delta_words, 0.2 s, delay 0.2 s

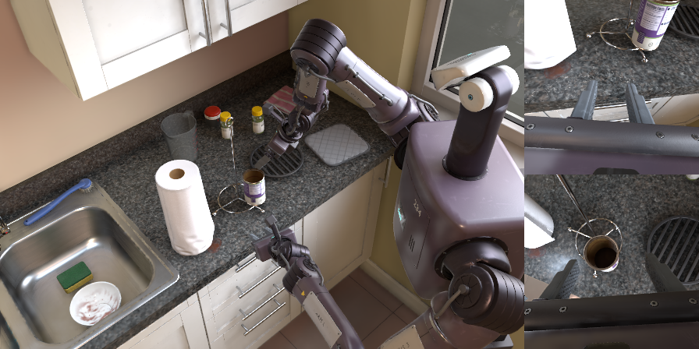R -33 1035 1155, -51 83 22, 40 1 92, 86. L -53 1157 950, -42 50 76, 88 0 48, 36. Camera 1235, -3 69 72, 100 4 0

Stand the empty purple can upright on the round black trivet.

R left 4 down 16 near 17 tipaway 1 ccw 8 tipleft 1 L right 0
